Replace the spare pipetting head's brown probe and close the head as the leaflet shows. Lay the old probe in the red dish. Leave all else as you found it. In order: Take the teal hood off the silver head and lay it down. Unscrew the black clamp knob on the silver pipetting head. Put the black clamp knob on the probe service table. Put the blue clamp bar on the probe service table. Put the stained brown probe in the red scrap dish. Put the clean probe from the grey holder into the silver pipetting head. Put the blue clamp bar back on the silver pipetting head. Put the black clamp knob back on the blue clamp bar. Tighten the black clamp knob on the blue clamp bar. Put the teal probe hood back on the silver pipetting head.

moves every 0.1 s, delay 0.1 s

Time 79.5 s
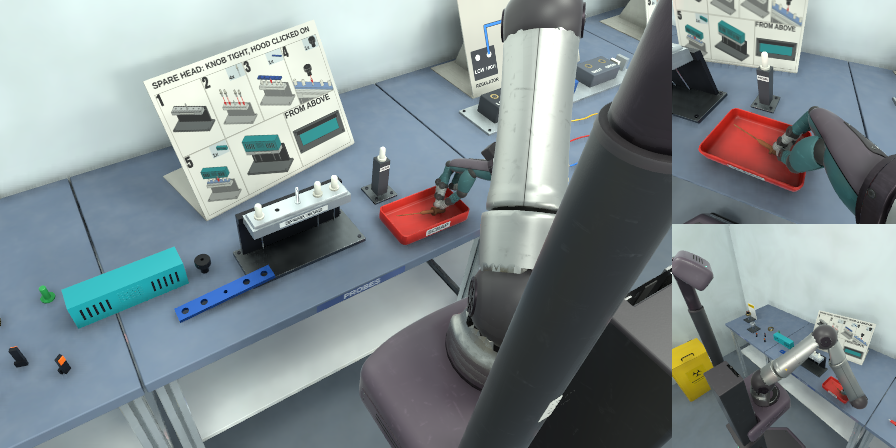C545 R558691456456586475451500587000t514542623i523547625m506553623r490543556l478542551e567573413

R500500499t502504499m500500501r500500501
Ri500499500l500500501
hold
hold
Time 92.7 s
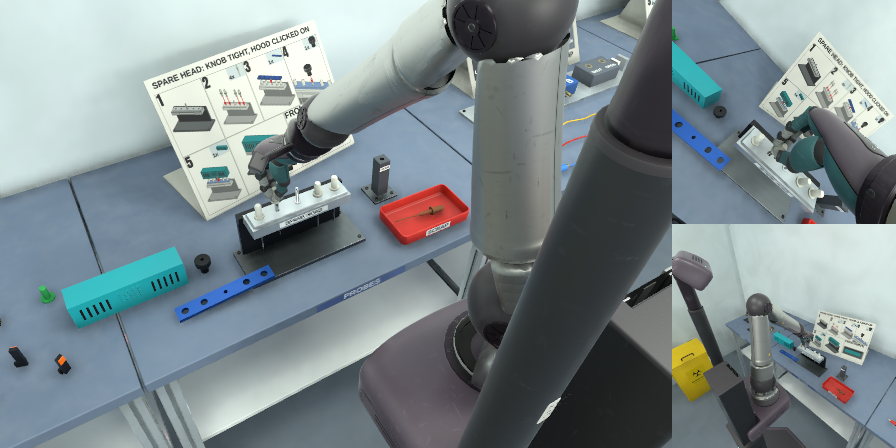C545 R475657425498600503431497573002t515538624i524554626m506556625r490543556l478542551e537543357

R501513499
R501510500
R501507500
hold
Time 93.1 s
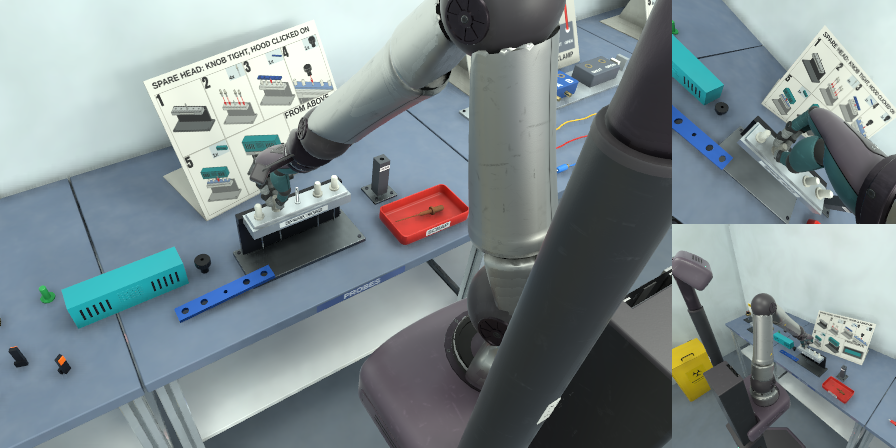C545 R475661424498600503431497573002t515538625i524554626m506556625r490543556l478542551e536544361

hold
R501500500
hold
hold
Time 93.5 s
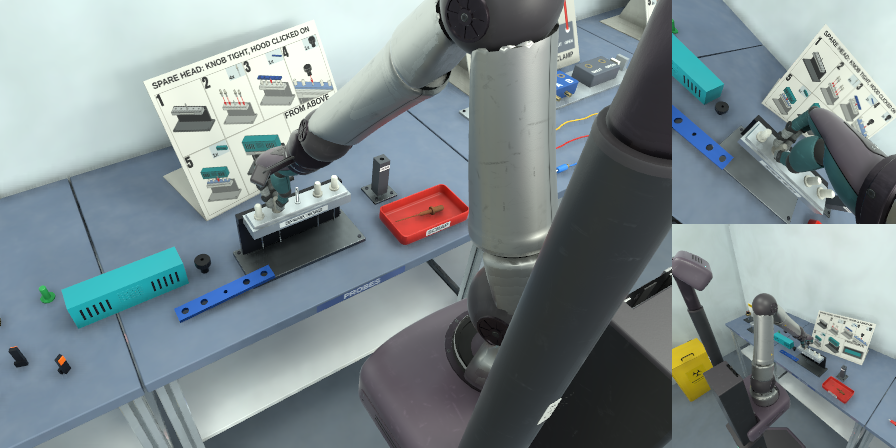C545 R475661424498600503432497573002t515537625i524554626m506556625r490543556l478542551e536544361

Rt501509497i498495498m500496499
Rt500503499i499498499m500499499
Rt500499500i500501500m500501500
Rt500497500i500503500m500503500
Rt500495500i500505500m500505500
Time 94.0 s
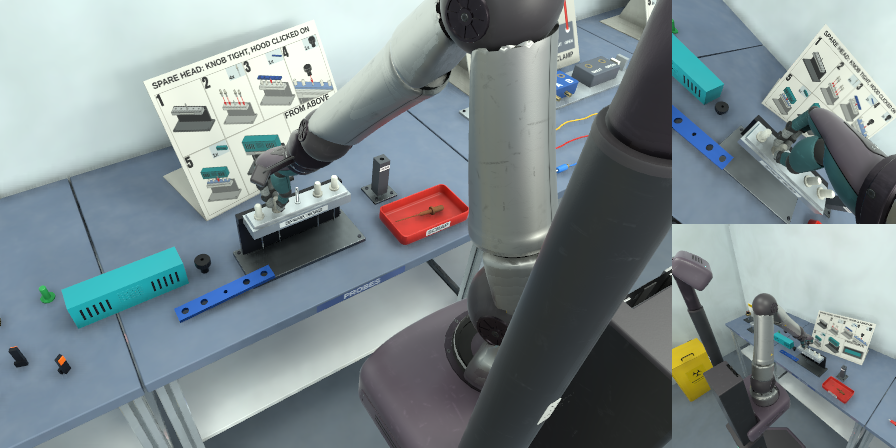C545 R475661424498600503431497573005t515536625i524555626m506557625r490543556l478542551e536544361

Rt500484499i501519499m500518500r500498504l501498503
Rt500483499i500521499m500518500l501497505
Rt500488500i499515500m500512500r500498507l500499503
Ri499505500r500500504l500499505
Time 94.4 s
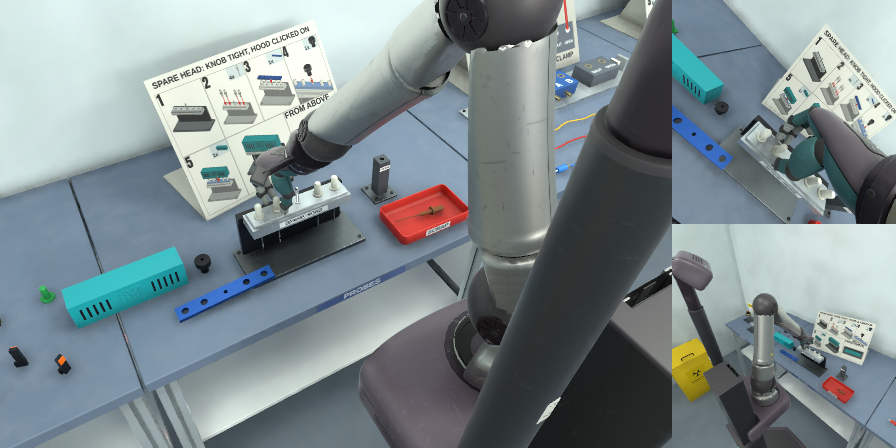C545 R475661425498600503431497573038t515520624i525574625m506574625r490541559l478540554e536544362

Rr500500504
Rr500500502l501499504
Rr500500502
Rr500500502
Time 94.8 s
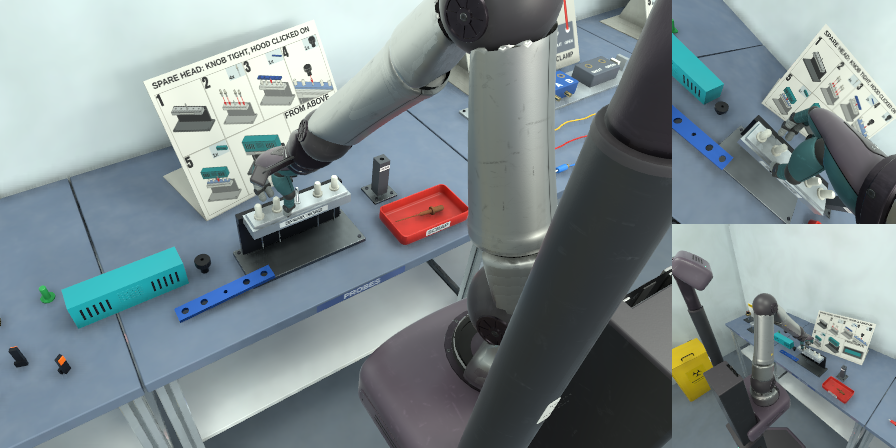C545 R475661425498600503431497573042t514518625i524575625m506576625r490541565l479539559e536544362

R501497500
R501494500r500499501
R501487499
R501481499
R498476496
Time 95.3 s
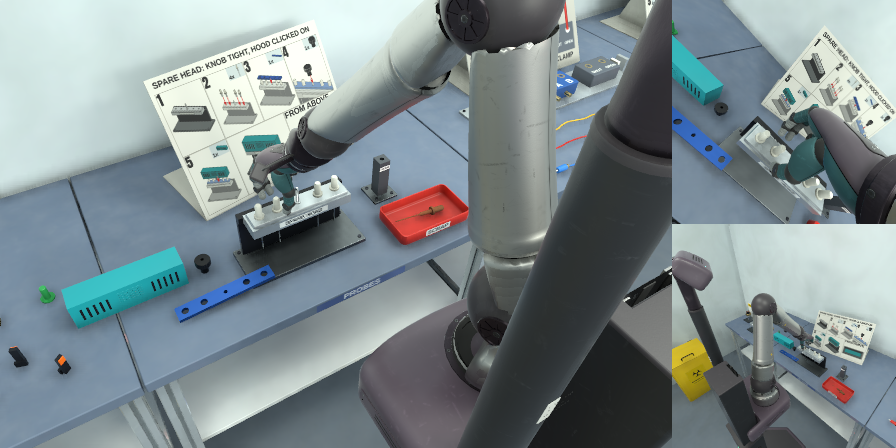C545 R475659425498600503431497573042t515518625i524575625m506576625r490540566l479539559e536544358

R495474492500502500500
R487479483499504500500
R479486475499506500500
R471494467499507499500e480505464
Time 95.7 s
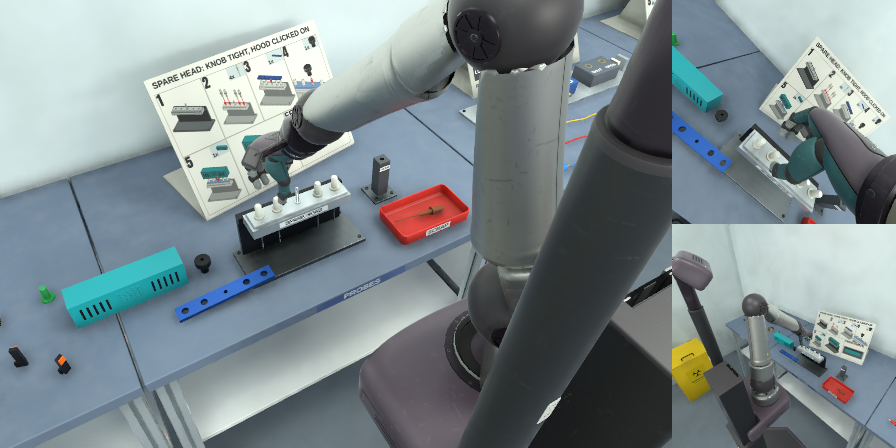C545 R472651421498600502433497575042t515518625i524575625m506576625r490540566l479539559e535543347

R464499460499509499500e473510458
R460502456499510499500
R459505454499511500500
R465513460500509499500
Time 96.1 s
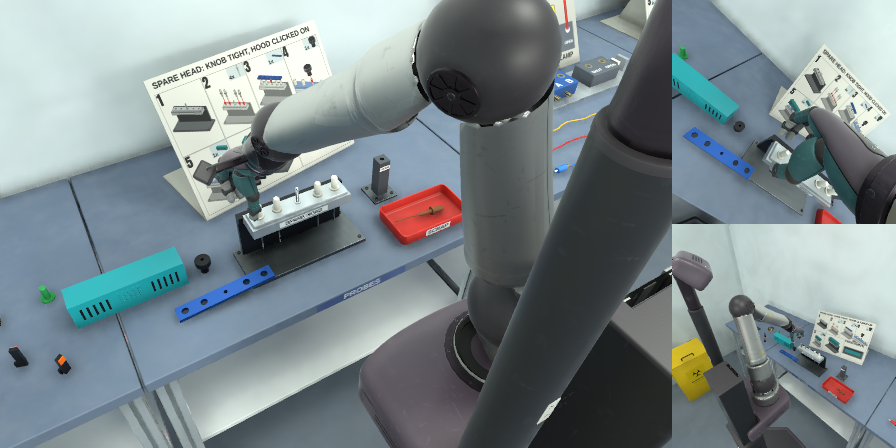C545 R460651408500600501442499581042t515518625i524575625m506576625r490540566l479539559e524547332

R473524469500507499500
R485538483500505498500
R494550493501502498500
R501557501501501497500
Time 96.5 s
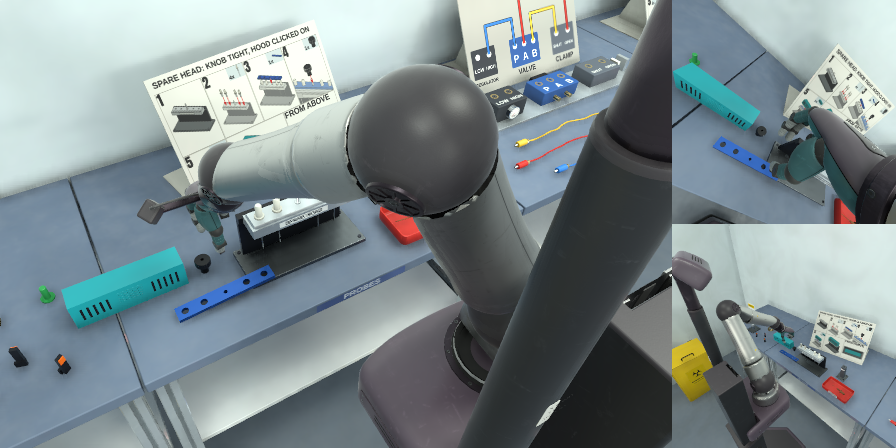C545 R451660398502600501449500586042t515518625i524575625m506576625r490540566l479539559e512556322

R504558503502500497500
R504548504
R504535503501500499500
R503520502
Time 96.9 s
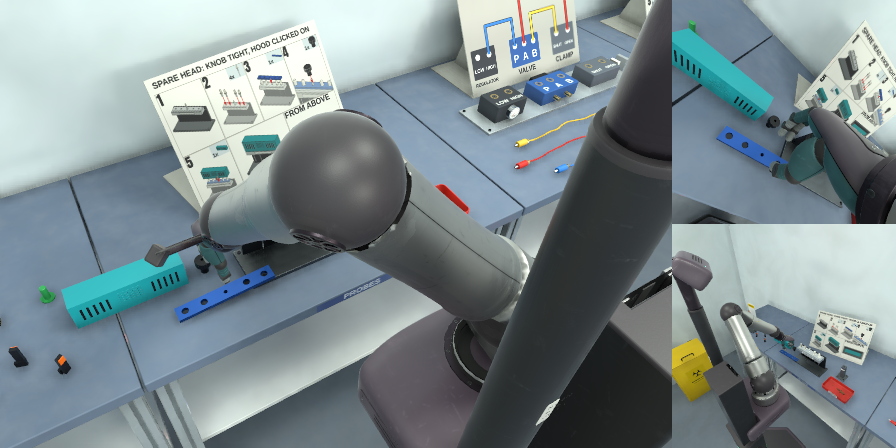C545 R452679399505600503449500586042t515518625i524575625m506576625r490540566l479539559e500565324

hold
hold
R501500499
hold
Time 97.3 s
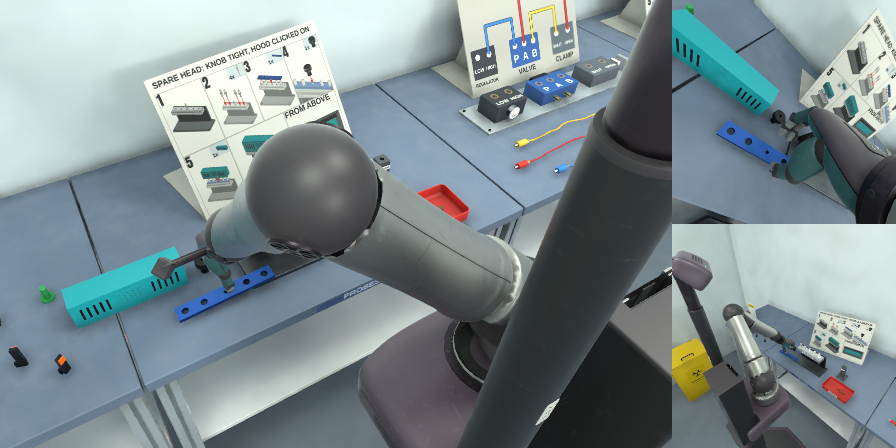C545 R452683399505600503449500586042t515518625i524575625m506576625r490540566l479539559e498566325

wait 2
R501502500
R501505500
R500511501
R500515501
R500519501
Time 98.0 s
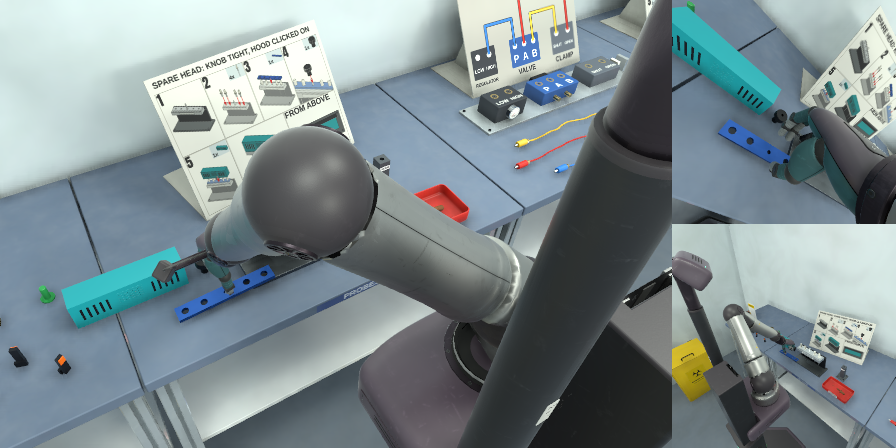C545 R452685399505600503449500586042t515518625i524575625m506576625r490540566l479539559e496568326

R501519500
R501518500
R501514500
R501510500
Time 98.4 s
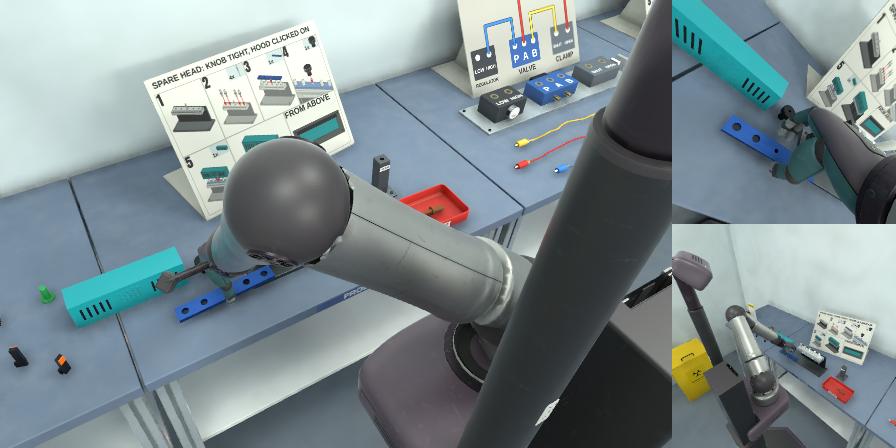C545 R451692400505600503449500586042t515518625i524575625m506576625r490540566l479539559e492572327

R501506500
R502503500
hold
hold
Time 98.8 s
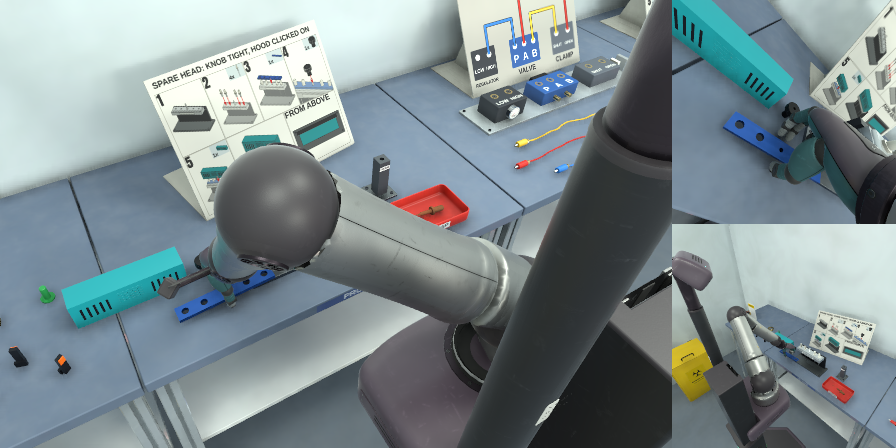C545 R451694400505600503449500586042t515518625i524575625m506576625r490540566l479539559e491573328

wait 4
R501499500
hold
hold
Rt500506500i500495500m500495500
hold
Rt500506500i500495500m500495500
Rt500505500i500495500m500495500
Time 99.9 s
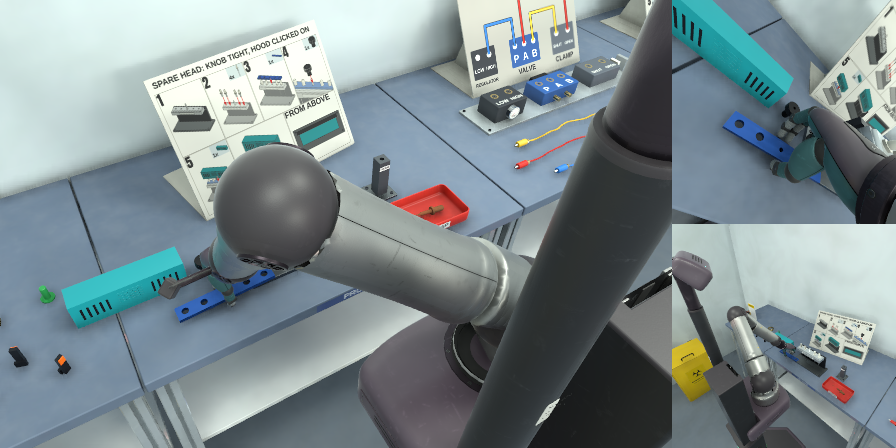C545 R452694400505600503449500586033t515523625i524571625m506571625r490540566l479539559e491573328

Rt500505500i500496500m500495500
Rt500505500i500495500m500495500
Rt500503499i500499500m500499500
Rt501508497i499497499m500497498r500500499l500500499
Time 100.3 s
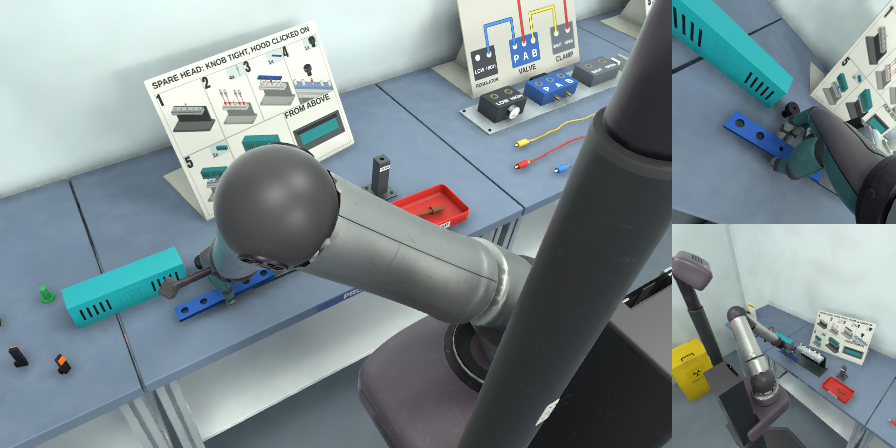C545 R451694400505600503449500586027t515525625i524568626m506568626r490540566l479539559e491573328

Rt501514496i499495498m500495497r500500497l501500497
Rt501515496i499493498m500493497
Rr500500497l501501497
Rr500500497l501500497
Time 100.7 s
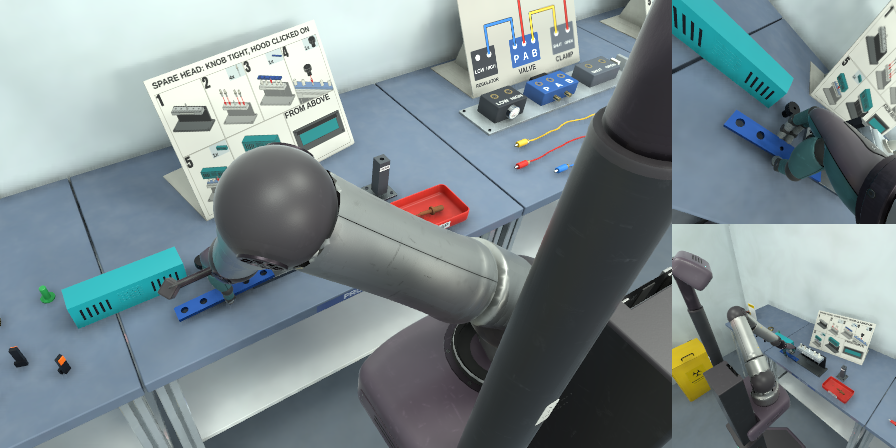C545 R452694400505600503449500586025t515527624i524567625m507568625r490540563l479539556e491573328

R501498500
R501496500r500500497l500500498
R502490499
R502482497r500501497l500501498
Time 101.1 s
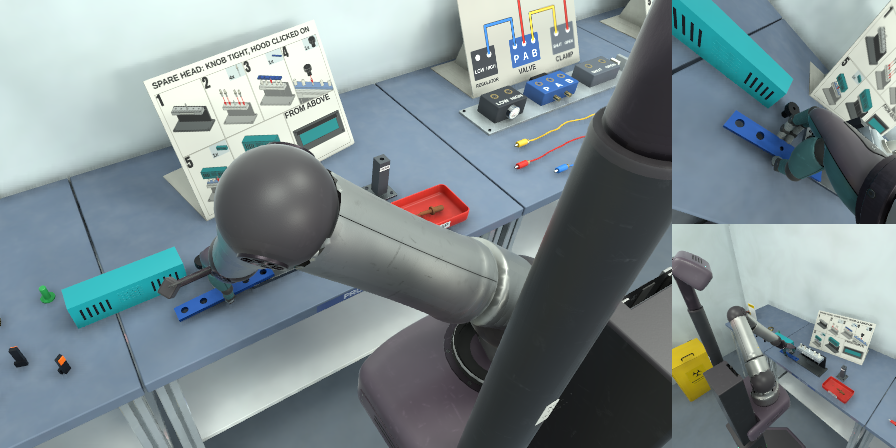C545 R452693400505600503449500586025t515527624i524567625m507567625r490540560l479539554e491572328

R503472492
R504461487
R505451485r499501498l500501499
R504444486499500501500
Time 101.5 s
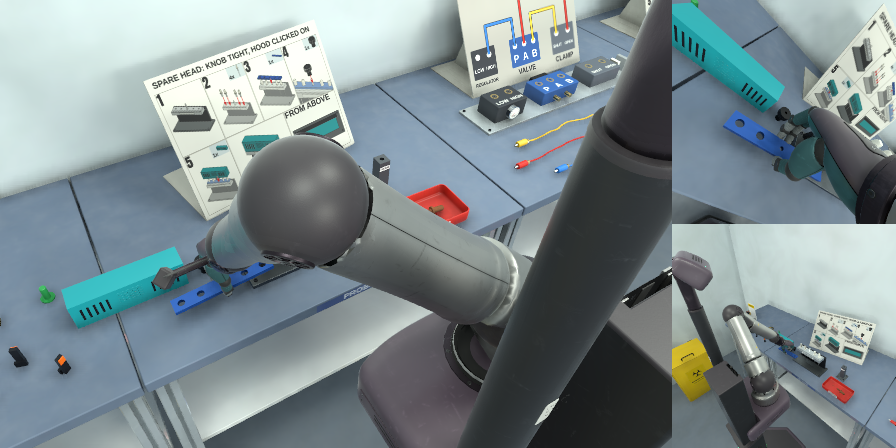C545 R452682396505600503449500586025t515527624i524567625m507567625r490541557l479540552e500565322

R504439489498500502500
R503436494498500503500t502514497r500502499l500501499
R508441502498500504500
R515451514498500503500
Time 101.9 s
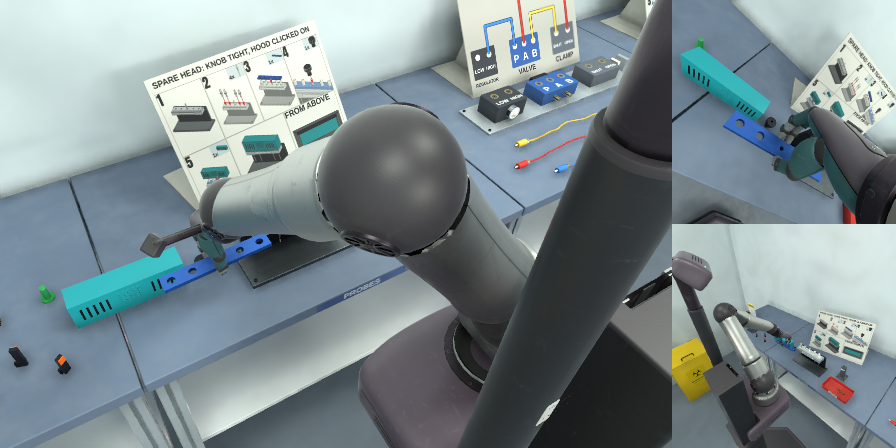C545 R453660394502600502449500586025t515527624i524567625m507567625r490543556l478542551e516555319

R525466528
R535480540
R542489548
R545493552
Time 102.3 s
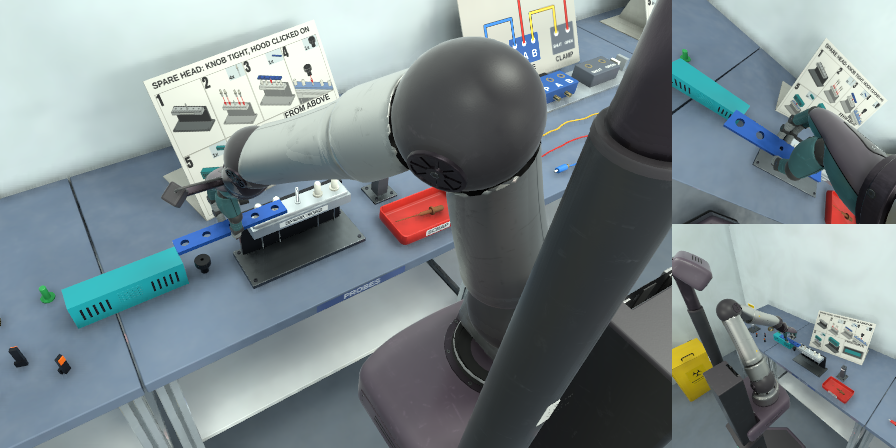C545 R463651406500600500449500586025t515527624i524567625m507567625r490543556l478542551e526547329

R545494553
R545494552
R541497547
R534501539
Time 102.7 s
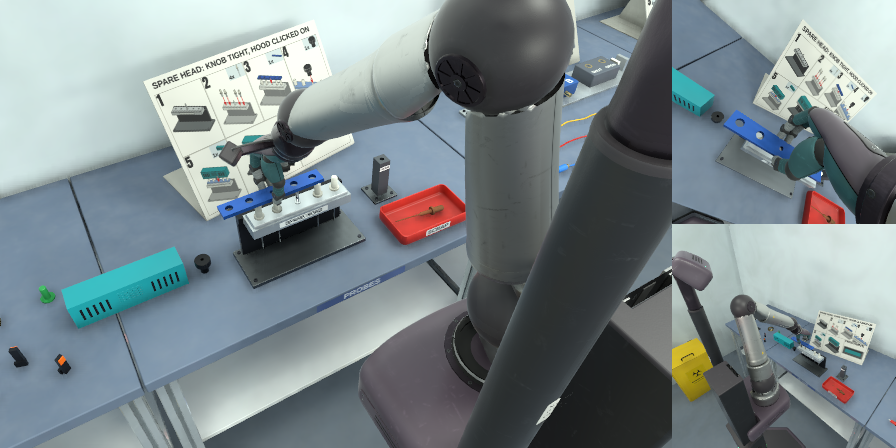C545 R478650423501600500449500586025t515527624i524567625m507567625r490543556l478542551e533543344

R524505527
R514507515
R507506506
R503504501
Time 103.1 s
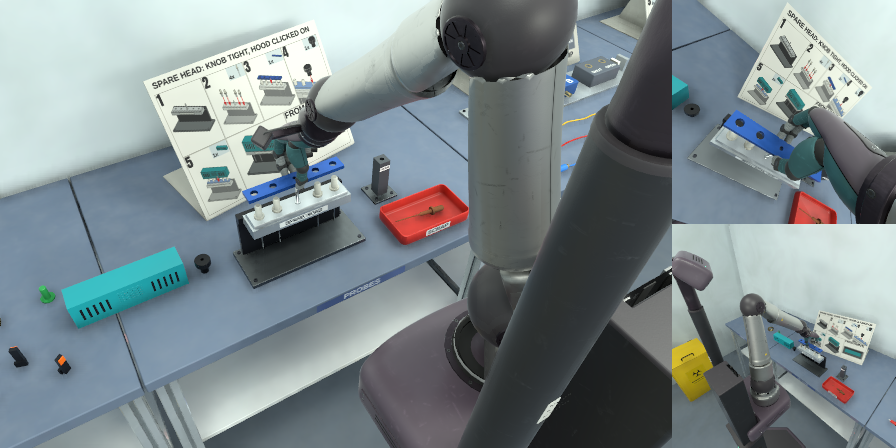C545 R484652431501600500449500586025t515527624i524567625m507567625r490543556l478542551e534543350

hold
hold
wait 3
Rt500513496m499494498
hold
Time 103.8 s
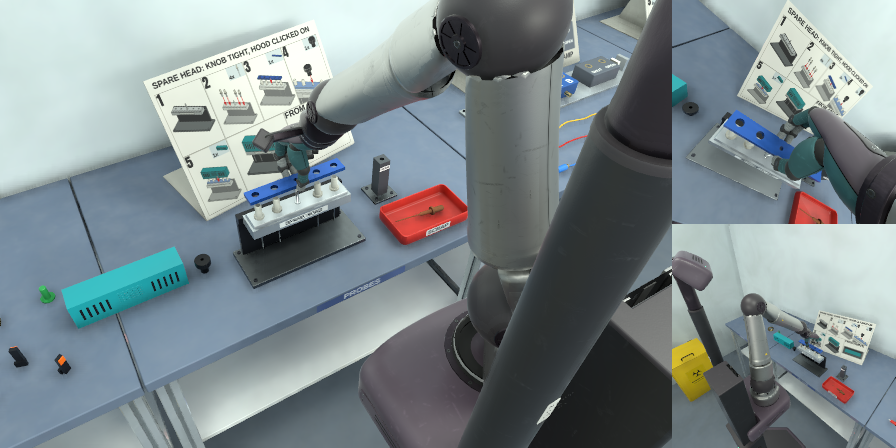C545 R484653431501600500449500586025t515527624i524567625m507567625r490543556l478542551e534543350

hold
R502499500500500501500
R502500500
R502501499499500501500
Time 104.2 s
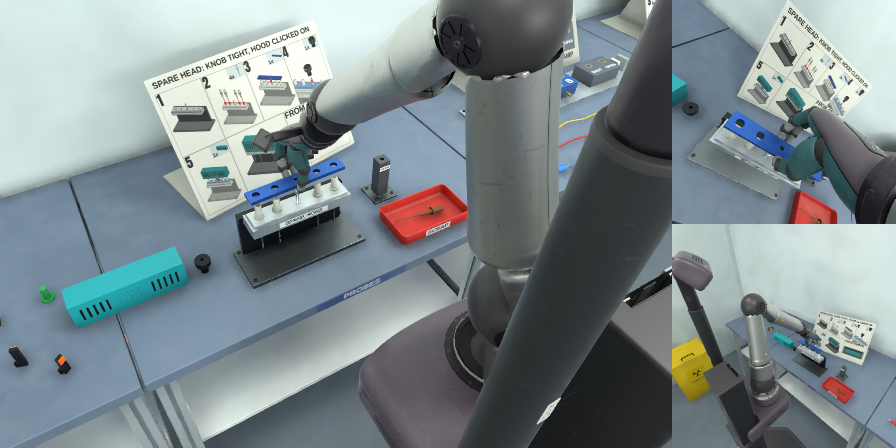C545 R484653431500600500449500586025t514527624i524567625m506568625r490543556l478542551e534543351

R502502499498499501500
R503503499
R503504499499499502500
R502505499
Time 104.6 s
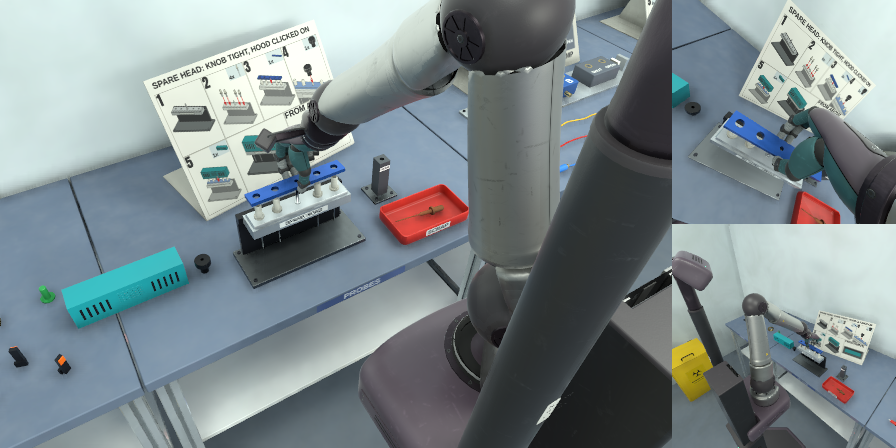C545 R484654430499600498448501585025t514527624i524567625m506568625r490543556l478542551e535543353

R502505499499500501500
R501504499
hold
R501501499
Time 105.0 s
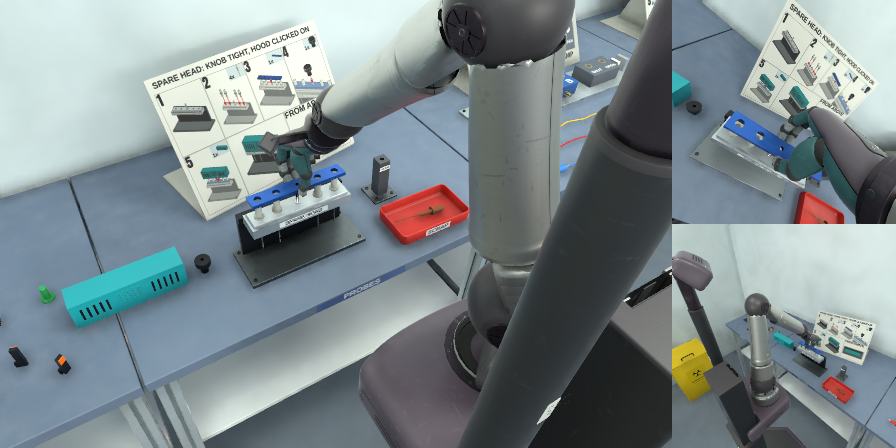C545 R484656430498600497448501585025t514527624i524567625m506568625r490543556l478542551e535543354

hold
hold
R502499500
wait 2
R501500500
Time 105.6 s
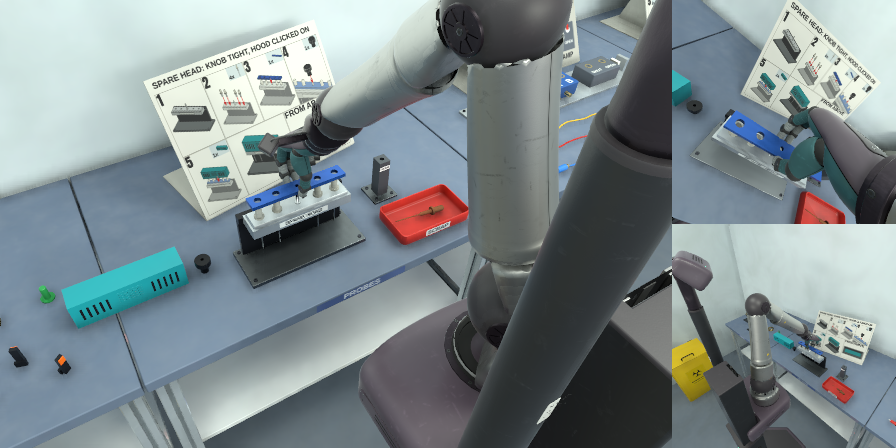C545 R484656430498600497448501585025t514527624i524567625m506568625r490543556l478542551e535543355

R501501499
R501504499
R502506499
R502509500
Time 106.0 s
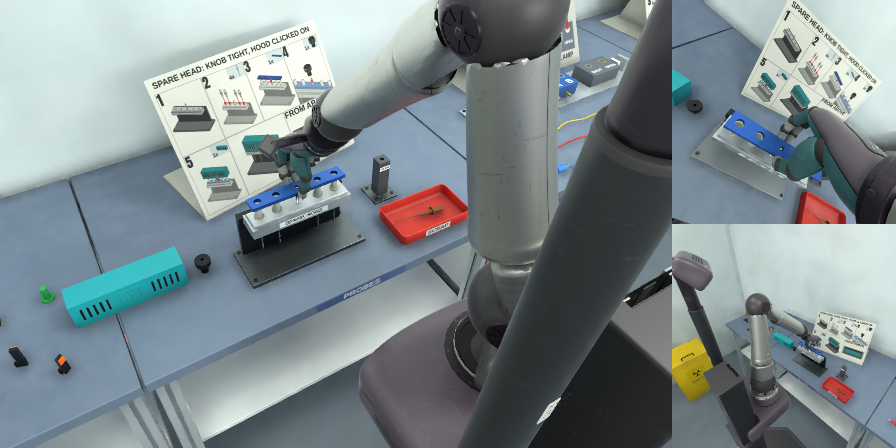C545 R484657430498600497448501585025t514527624i524567625m506568625r490543556l478542551e535544355

R502510500
R501511500
R501511500
R501509499
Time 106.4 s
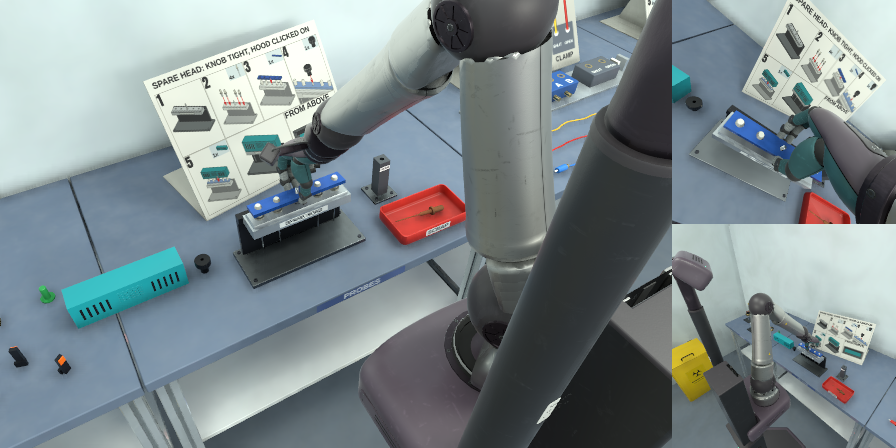C545 R484661430498600497448501585025t514527624i524567625m506568625r490543556l478542551e534544359

R501506499
hold
R502500500
hold
